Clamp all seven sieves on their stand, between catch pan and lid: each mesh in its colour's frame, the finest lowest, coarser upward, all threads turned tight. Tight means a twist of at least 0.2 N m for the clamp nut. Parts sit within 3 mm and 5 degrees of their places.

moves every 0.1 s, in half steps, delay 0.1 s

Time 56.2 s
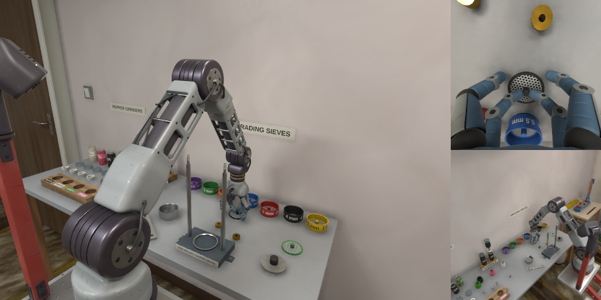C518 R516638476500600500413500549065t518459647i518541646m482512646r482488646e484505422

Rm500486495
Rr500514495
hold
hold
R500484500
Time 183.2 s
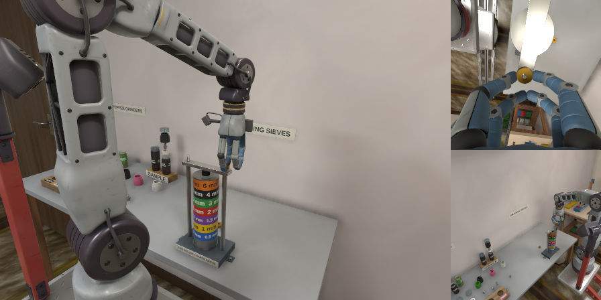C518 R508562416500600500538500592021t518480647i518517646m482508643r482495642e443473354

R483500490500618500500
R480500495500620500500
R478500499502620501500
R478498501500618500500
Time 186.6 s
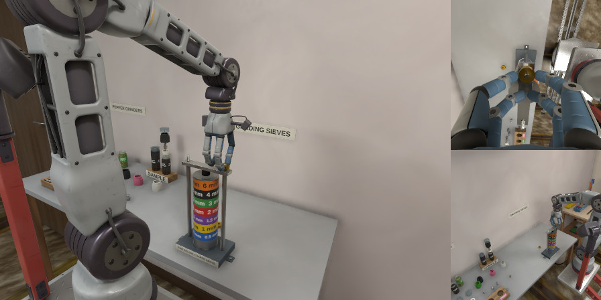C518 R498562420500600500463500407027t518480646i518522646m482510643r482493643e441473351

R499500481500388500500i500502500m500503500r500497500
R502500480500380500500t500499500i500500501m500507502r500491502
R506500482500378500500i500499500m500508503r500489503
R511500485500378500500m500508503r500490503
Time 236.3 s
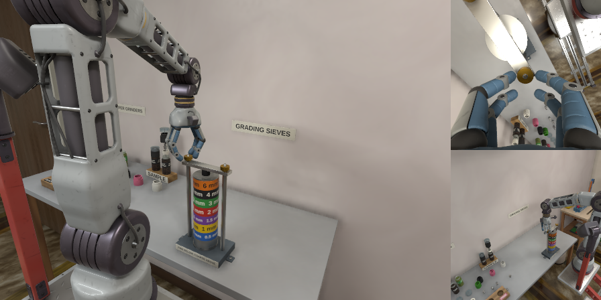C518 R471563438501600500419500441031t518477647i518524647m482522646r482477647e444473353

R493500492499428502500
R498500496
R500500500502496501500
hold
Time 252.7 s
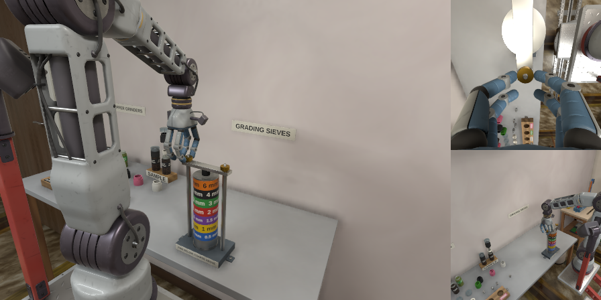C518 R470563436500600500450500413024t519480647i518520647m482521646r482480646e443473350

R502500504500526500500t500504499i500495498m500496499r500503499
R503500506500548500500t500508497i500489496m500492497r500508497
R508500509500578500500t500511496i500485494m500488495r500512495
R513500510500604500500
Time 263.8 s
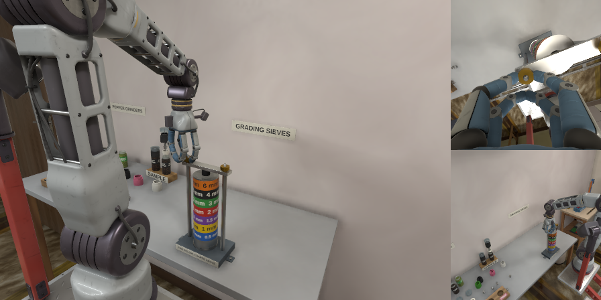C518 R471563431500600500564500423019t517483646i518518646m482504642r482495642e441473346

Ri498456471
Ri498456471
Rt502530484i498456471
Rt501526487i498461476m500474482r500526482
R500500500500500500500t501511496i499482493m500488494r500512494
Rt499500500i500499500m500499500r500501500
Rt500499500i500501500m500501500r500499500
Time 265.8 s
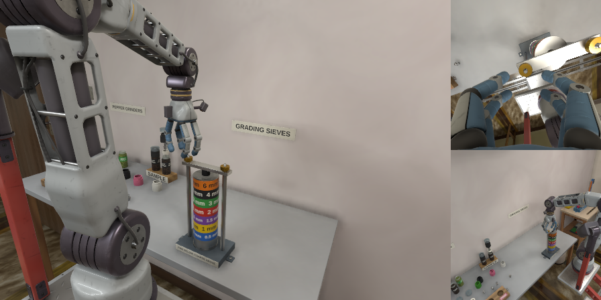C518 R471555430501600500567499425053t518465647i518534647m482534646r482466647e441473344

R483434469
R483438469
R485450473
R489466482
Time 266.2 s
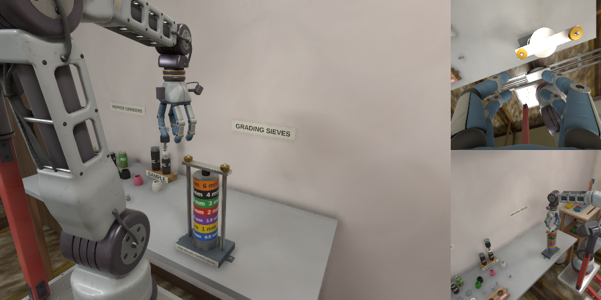C518 R467542424501600500567499425053t518465647i518534647m482534646r482466647e438475336

R494482490
R498494496
hold
hold
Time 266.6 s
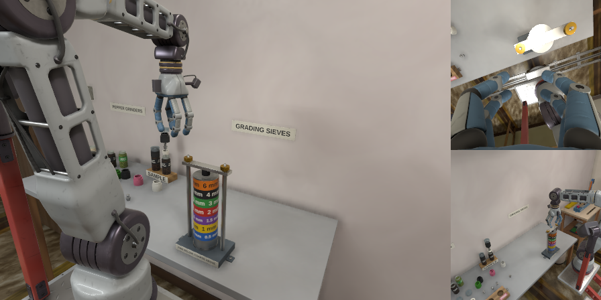C518 R466538422501600500567499425053t518465647i518534647m482534646r482466647e437475332

hold
hold
hold
hold
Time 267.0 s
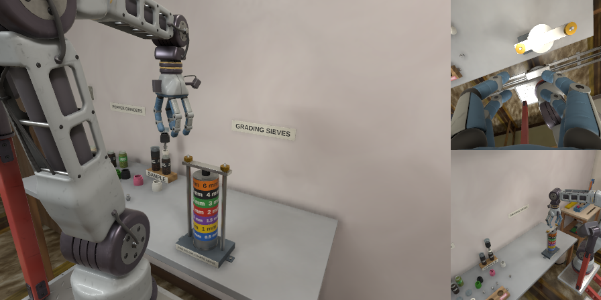C518 R466539422501600500567499425053t518465647i518534647m482534646r482466647e437475333

hold
hold
hold
hold
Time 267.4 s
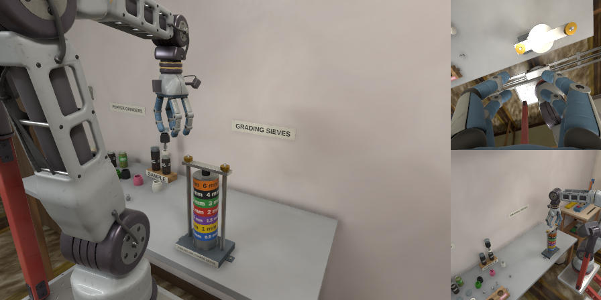C518 R466539422501600500567499425053t518465647i518534647m482534646r482466647e437475333

done
